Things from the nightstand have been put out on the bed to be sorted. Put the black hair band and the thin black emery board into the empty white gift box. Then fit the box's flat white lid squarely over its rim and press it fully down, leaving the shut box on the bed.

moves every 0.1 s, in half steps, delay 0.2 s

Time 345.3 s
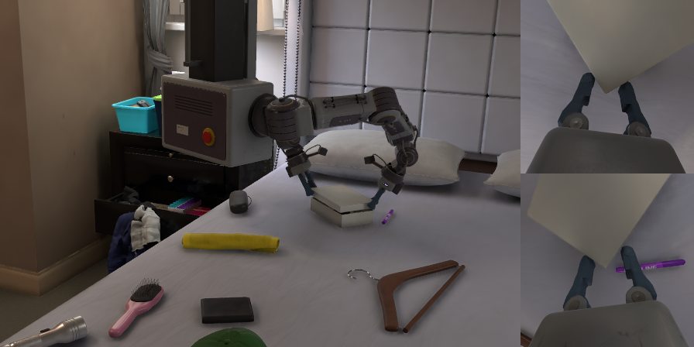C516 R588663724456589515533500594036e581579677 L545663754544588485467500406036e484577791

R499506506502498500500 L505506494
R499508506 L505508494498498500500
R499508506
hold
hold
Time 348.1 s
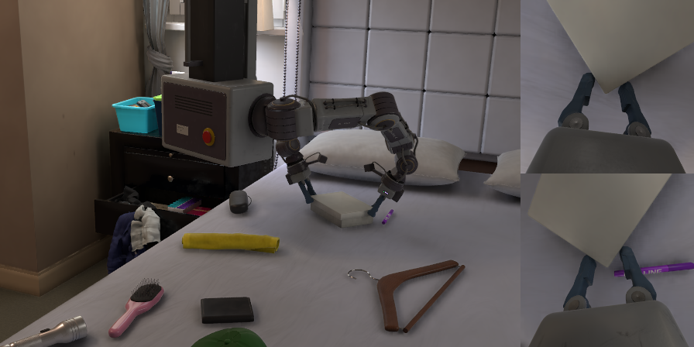C516 R589669725456589515532500595035e581583679 L545669753544589485468500405035e486581790

hold
hold
hold
hold
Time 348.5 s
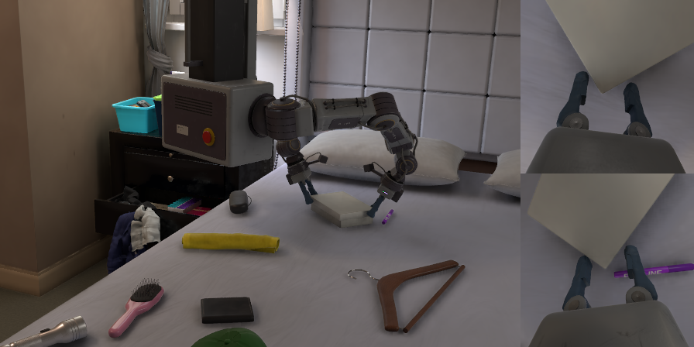C516 R588669725456589515532500595052e581583679 L546669753544589485468500405056e486581790

hold
R500484500 L500486500
R500460500 L500460500
R490444503502500502500 L508444497498500498500
R473444507501500506500 L525444491497500494500
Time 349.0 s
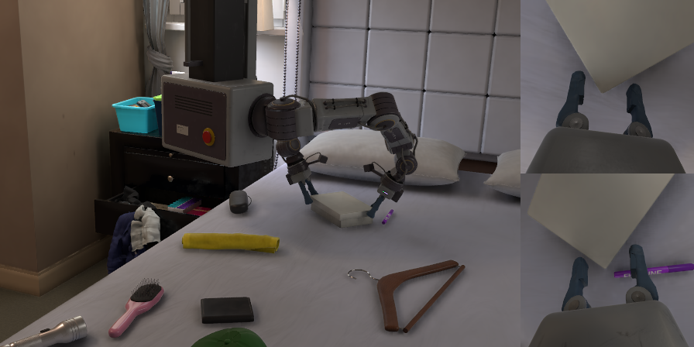C516 R588669725456589515532500595060e581583679 L546669753544589485468500405060e486581790

R454460515503500510500 L546460485497500490500
R436480519505500515500 L565480479495500485500
R440502520505500515500 L563500478495500485500
R456520514 L542518484
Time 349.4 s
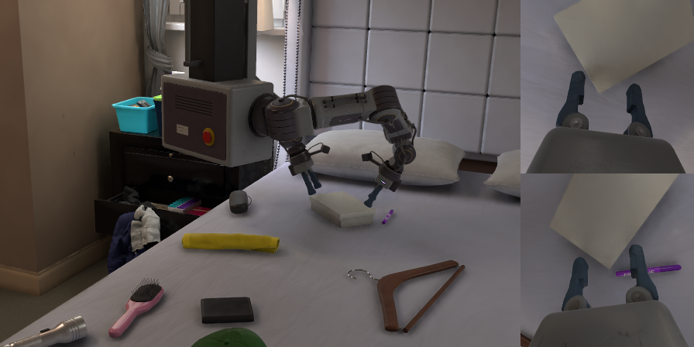C516 R585660726454587516532500595060e581578676 L549660752546587484468500405060e486576790

R477528508 L521526492
R492526503 L506528499
R498520500 L502522500
R502518498 L500518500
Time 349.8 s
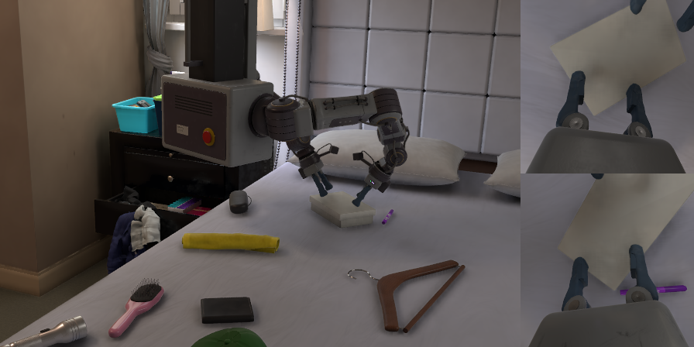C516 R577662729449584517532500595060e581580675 L557662749551584483468500405060e489580787

R502516500 L500516500
R500516500 L500516500
R500514500 L500516500
R498514500500500500500
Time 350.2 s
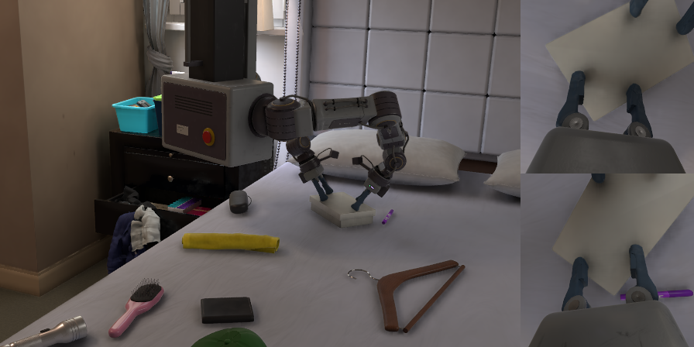C516 R577665729449584518532500595061e581582676 L557665749552584483468500405060e490582786

hold
hold
hold
R500476498500500500512 L496476500500500500512
R506440497 L492440501
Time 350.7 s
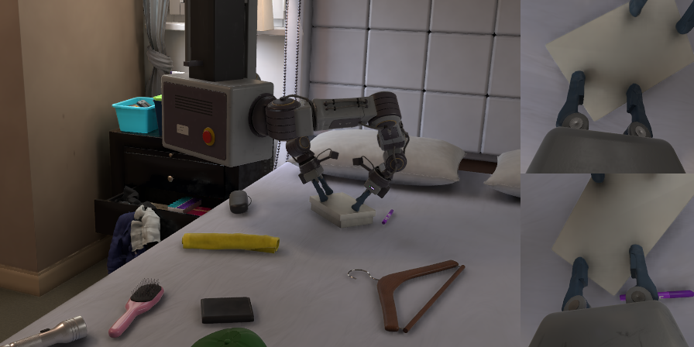C516 R577665729448584518532500595061e581582676 L557665749552584483468500405061e489583786

R517404494 L481406506
R527388491 L475390509
R535388490 L467388513
R533394487 L463394512
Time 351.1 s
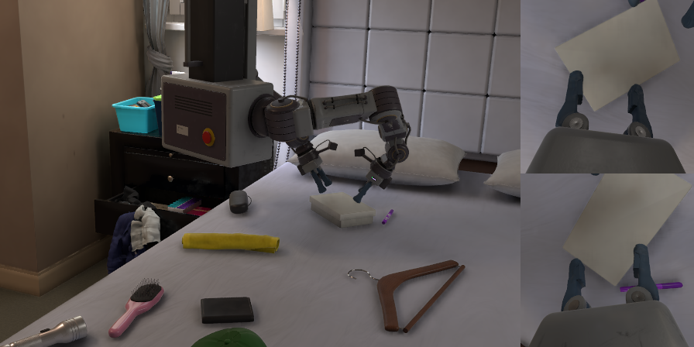C516 R579656728448584518532500595072e581578674 L555656750552584483468500405069e488577788

R525424491 L473424509
L485458505
hold
hold
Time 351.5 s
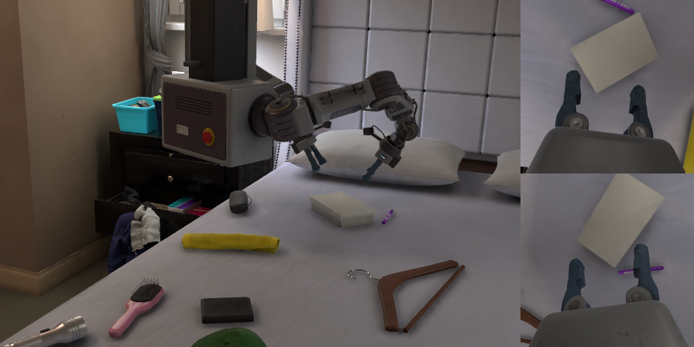C516 R584640726448584518532500595072e579568672 L550640752552584483468500405072e480565791

R500498500
hold
hold
hold
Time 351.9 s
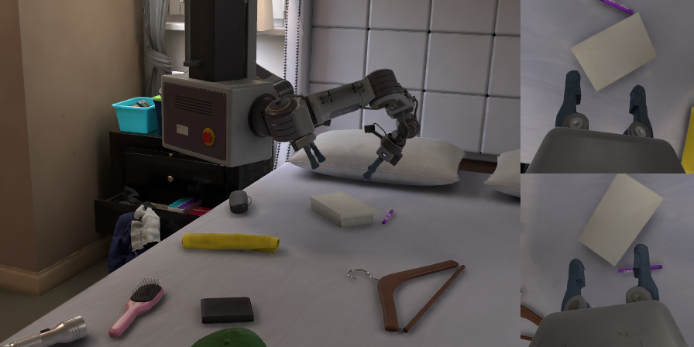C516 R584639726448584518532500595072e579567672 L550639752552584483468500405072e479564791

hold
hold
hold
hold
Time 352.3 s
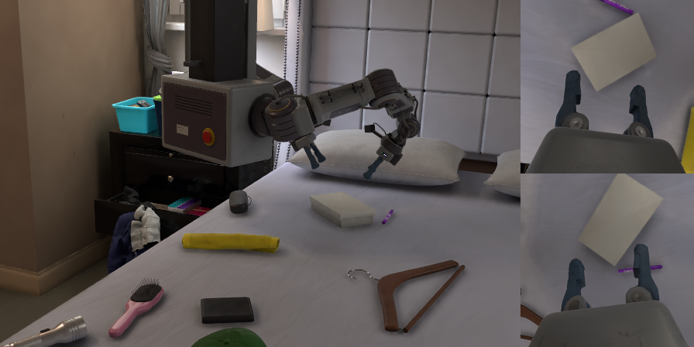C516 R584639726448584518532500595072e579567672 L550639752552584483468500405072e479564791

hold
hold
hold
hold
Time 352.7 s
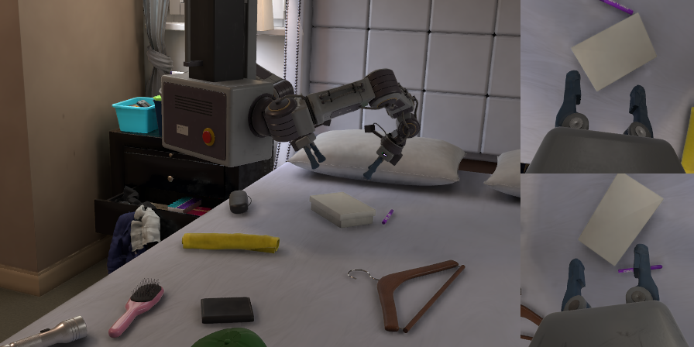C516 R584639726448584518532500595072e579567672 L550639752552584483468500405072e479564791

done
